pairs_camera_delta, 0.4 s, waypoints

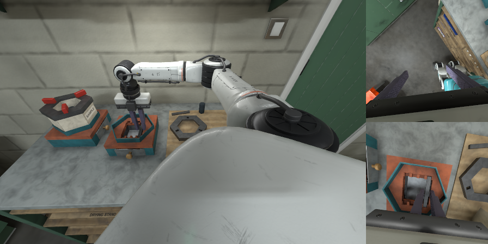R -196 22 646, 0 75 66, 100 -2 2, 20. L -391 223 -108, 0 75 66, 47 -58 66, 128. Base. Head -62 41. Camera 1351, 0 -75 -66

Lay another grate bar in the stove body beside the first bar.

R: position x=+7 y=-23 z=-21 rotation rx=+0.0 ry=+1.1 rz=+1.0 grip=+10 | base forward=+0 left=+0 turn_left=+0.0
